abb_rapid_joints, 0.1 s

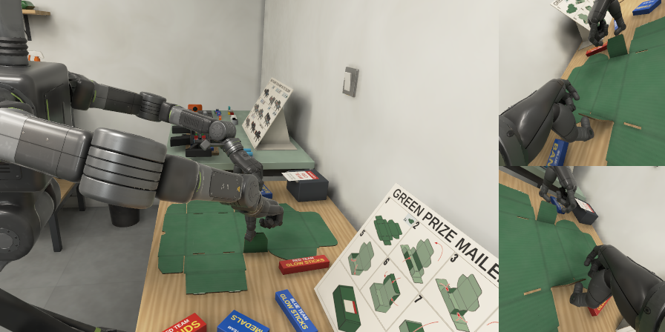R joints 93 42 -116 91 81 -18 13, 556 -128 845, 10 13 -99, 71 68 17, 24, tips 19 21 105, 16 78 108, 6 44 75, -10 40 66, -21 39 60. L joints 71 39 -81 82 87 -38 -17, 575 109 845, 8 -14 -99, -61 78 -16, 25, tips 19 -21 105, 16 -77 107, 6 -44 74, -10 -40 66, -22 -39 60. Torso joints 280. Base. Camera 342 -895 1325, 21 91 -35, 98 -21 4
T_ROB_R: MoveAbsJ [92.9,42.0,-115.5,91.1,80.8,-18.2,12.7], vmax, fine, tool0;
T_ROB_R: g_MoveTo 24.3;
T_ROB_R: Set_thumb [18.9,21.3,104.7];
T_ROB_R: Set_index [16.2,77.6,107.7];
T_ROB_R: Set_middle [6.3,43.5,74.8];
T_ROB_R: Set_ring [-10.1,40.4,66.1];
T_ROB_R: Set_little [-20.9,38.8,59.7];
T_ROB_L: MoveAbsJ [71.3,39.1,-81.1,81.7,87.3,-37.7,-16.7], vmax, fine, tool0;
T_ROB_L: g_MoveTo 24.6;
T_ROB_L: Set_thumb [18.7,-20.8,104.9];
T_ROB_L: Set_index [16.0,-77.1,107.3];
T_ROB_L: Set_middle [6.3,-43.6,74.2];
T_ROB_L: Set_ring [-10.0,-40.2,65.9];
T_ROB_L: Set_little [-21.7,-39.4,59.9];
Set_torso [279.9];
Set_base [0.0,0.0,0.0];

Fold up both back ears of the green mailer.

T_ROB_R: MoveAbsJ [89.5,40.4,-111.5,91.8,66.9,-19.4,28.5], vmax, fine, tool0;
T_ROB_R: g_MoveTo 26.4;
T_ROB_R: Set_thumb [21.8,18.3,105.7];
T_ROB_R: Set_index [16.1,77.5,106.9];
T_ROB_R: Set_middle [6.3,43.5,74.9];
T_ROB_R: Set_ring [-10.2,40.5,66.2];
T_ROB_R: Set_little [-20.4,38.8,59.6];
T_ROB_L: MoveAbsJ [71.9,37.6,-83.5,83.7,82.2,-33.9,-7.1], vmax, fine, tool0;
T_ROB_L: g_MoveTo 26.4;
T_ROB_L: Set_thumb [21.7,-17.8,105.9];
T_ROB_L: Set_index [16.0,-77.2,107.3];
T_ROB_L: Set_middle [6.3,-43.8,74.7];
T_ROB_L: Set_ring [-10.0,-39.5,65.8];
T_ROB_L: Set_little [-21.5,-39.4,60.0];
